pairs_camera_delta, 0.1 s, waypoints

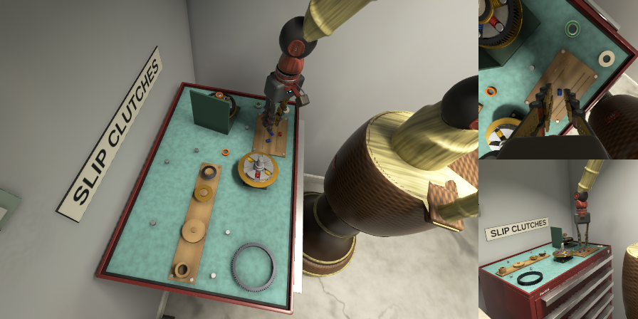R 107 -120 723, -8 52 85, 87 -38 31, 22. Camera 609, 8 -51 -85

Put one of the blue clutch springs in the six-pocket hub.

position x=+0 y=+2 z=+10 rotation rx=+0.5 ry=+0.7 rz=+0.9
